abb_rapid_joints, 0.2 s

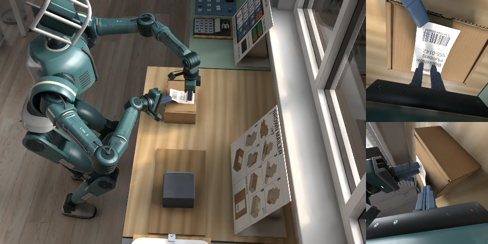R joints 71 44 -90 125 -164 41 -25, 469 -4 96, 64 65 -41, -30 -29 -91, 0. L joints 94 7 -96 58 96 -88 -130, 564 29 86, 0 0 -100, 1 100 0, 19. Torso joints 265. Base. Camera 570 -1286 1417, -2 66 -75, 100 5 2
T_ROB_R: MoveAbsJ [71.2,44.4,-90.3,125.3,-164.0,40.9,-25.1], vmax, fine, tool0;
T_ROB_R: g_MoveTo 0.0;
T_ROB_L: MoveAbsJ [94.4,7.2,-95.8,58.4,96.3,-87.8,-129.6], vmax, fine, tool0;
T_ROB_L: g_MoveTo 18.8;
Set_torso [265.4];
Set_base [0.0,0.0,0.0];

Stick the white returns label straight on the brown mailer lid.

T_ROB_R: MoveAbsJ [71.7,44.3,-90.3,125.2,-163.3,41.0,-25.2], vmax, fine, tool0;
T_ROB_R: g_MoveTo 13.0;
T_ROB_L: MoveAbsJ [93.7,7.3,-96.1,58.4,96.0,-87.3,-129.5], vmax, fine, tool0;
T_ROB_L: g_MoveTo 18.9;
